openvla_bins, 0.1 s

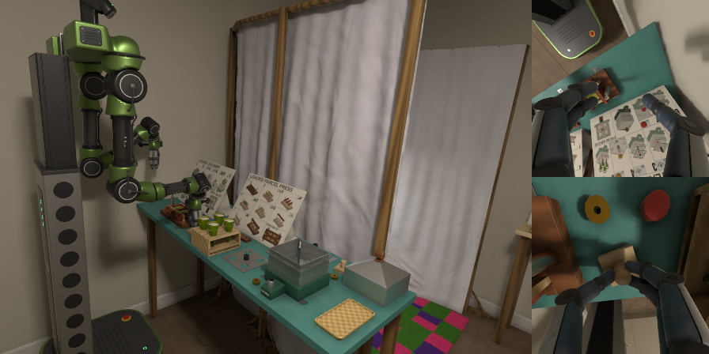R -350 236 1515, -3 98 20, 65 17 -74, 11, tips 0 -14 143, 12 14 146, -12 14 146. L -617 -70 1735, -3 96 27, -11 -27 96, 62, tips 0 40 145, 12 -39 147, -12 -39 146. Base. Camera 1436, 6 -97 -23

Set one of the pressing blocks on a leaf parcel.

125 117 125 128 129 128 0 128 128 128 128 128 128 128 128 128 128 128 128 128 128 128 126 128 128 128 128 128 128 128 128 128 128 128 128
